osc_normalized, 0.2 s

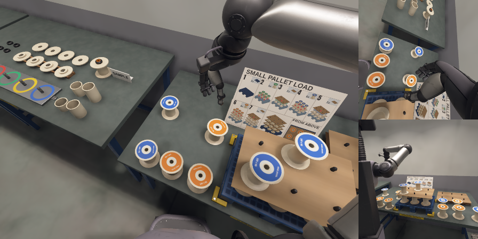R 418 -62 444, -33 -23 -92, 79 47 -40, 51, tips 13 7 104, 17 71 105, 3 71 105, -11 72 102. Base. Camera 122 4 757, 57 4 -82, 7 -100 0

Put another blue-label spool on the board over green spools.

[0.005, 0.003, -0.001, 0.000, 0.000, 0.000, -0.27, 0.000, 0.000, 0.000, 0.000, 0.000, 0.000, 0.000, 0.000, 0.000, 0.000, 0.000, 0.000, 0.156, 0.305, -0.060]
